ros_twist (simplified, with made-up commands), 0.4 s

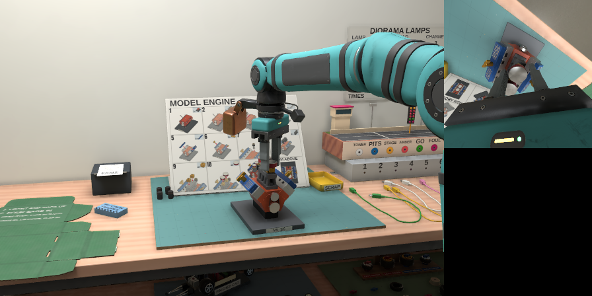R 617 329 167, 0 -1 -100, -90 44 0, 45. Camera -433 289 473, 96 15 -24, 15 -99 -1

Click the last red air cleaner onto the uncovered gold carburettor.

twist: {linear: {x: 0.001, y: 0.001, z: 0.113}, angular: {x: 0.00, y: 0.00, z: 0.00}}
gripper: {position: 0.045}
